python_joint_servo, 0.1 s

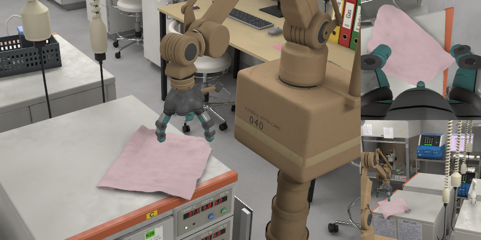R joints -13 37 124 4 93 -37, 598 143 1279, -6 6 -100, 65 76 0, 119, tips 0 -70 120, 60 35 120, -61 35 120. Torso joints 398. Camera 1254 1091 1957, -48 -72 -49, -83 56 0
arm.servo_j([-0.221, 0.642, 2.170, 0.068, 1.617, -0.643])
arm.gripper.move(0.119)
arm.move_thumb(0.000, -0.070, 0.120)
arm.move_index(0.060, 0.035, 0.120)
arm.move_middle(-0.061, 0.035, 0.120)
torso.move(0.398)

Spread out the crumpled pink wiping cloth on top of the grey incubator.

arm.servo_j([-0.257, 0.629, 2.210, 0.093, 1.627, -0.755])
arm.gripper.move(0.120)
arm.move_index(0.061, 0.035, 0.120)
arm.move_middle(-0.061, 0.036, 0.120)
